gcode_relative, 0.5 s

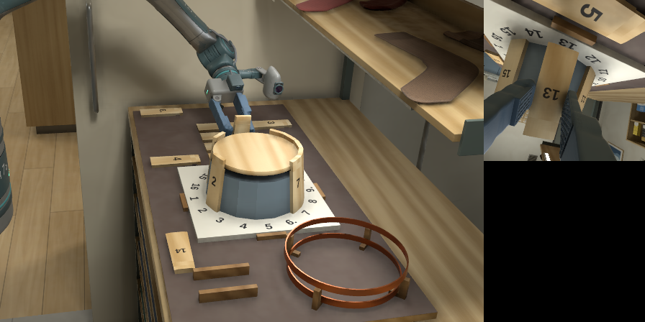R 718 -18 111, 20 -87 -46, 97 24 -3, 37. Base. Camera 481 -1285 701, 16 87 -46, 99 -15 5

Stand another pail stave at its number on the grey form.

G91 G1 X1.7 Y-4.9 Z-0.4 A-1.2 B-1.3 C-1.0 S26.6
